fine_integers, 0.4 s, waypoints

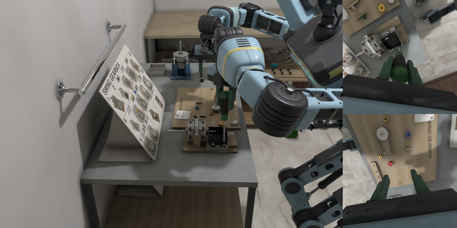R 482 -269 126, 0 0 -100, 100 -6 0, 52. L 458 95 187, -1 0 -100, -72 70 1, 33. Base. Camera 596 1053 721, 3 -86 -51, -100 -2 -3
48170,-26901,12594,22855,21547,-18,5163,45834,9520,18749,12250,-28880,-103,3262,0,0,0

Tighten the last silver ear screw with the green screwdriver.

48184,-26885,12610,22859,21552,-31,5163,45895,9617,18549,10966,-29381,-84,0,-17,0,0
